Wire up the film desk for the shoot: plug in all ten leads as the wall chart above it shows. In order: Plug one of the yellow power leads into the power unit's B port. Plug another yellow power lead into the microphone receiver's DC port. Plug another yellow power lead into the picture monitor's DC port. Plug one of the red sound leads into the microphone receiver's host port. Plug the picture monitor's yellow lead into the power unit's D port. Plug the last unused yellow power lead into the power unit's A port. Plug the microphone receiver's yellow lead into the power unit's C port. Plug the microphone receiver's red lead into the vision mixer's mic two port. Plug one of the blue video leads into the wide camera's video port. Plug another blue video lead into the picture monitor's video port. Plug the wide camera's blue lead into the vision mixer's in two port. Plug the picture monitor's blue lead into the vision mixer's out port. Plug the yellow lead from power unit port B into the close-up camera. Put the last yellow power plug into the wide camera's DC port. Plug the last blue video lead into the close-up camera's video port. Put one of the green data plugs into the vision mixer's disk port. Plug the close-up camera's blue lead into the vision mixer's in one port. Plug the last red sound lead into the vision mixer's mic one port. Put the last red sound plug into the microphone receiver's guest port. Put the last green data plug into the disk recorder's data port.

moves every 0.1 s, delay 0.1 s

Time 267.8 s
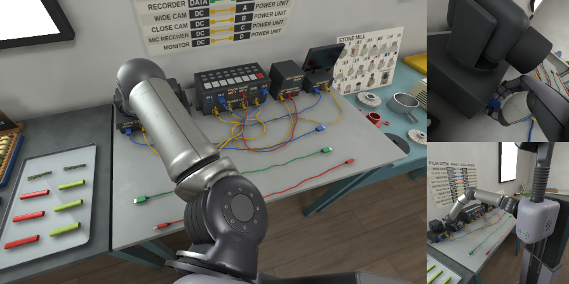C553 R454651391494597524596499528015t511527603i520554605m505554604r492536546e466558329 E423553

R490501507
hold
hold
hold
R498500502500499500500t503515495i500490497m500492497
R503498498t501500500i500499500m500499500
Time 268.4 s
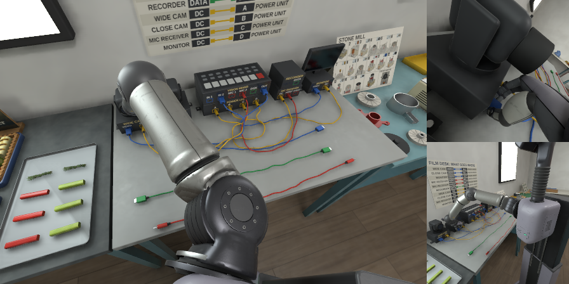C553 R454651392495597524596498528015t509528603i518555605m505555605r492536546e465559330 E423553

R504498497500500500500t500499500i500501500m500501500
R503496495500500500500t500498500i500503500m500503500
R502486487500499500500t500498500i500504500m500504500
R499474478500497500500t501494500i500506500m500505500r500499502
R488467465500493500500t502494500i501503500m500502500r500499504
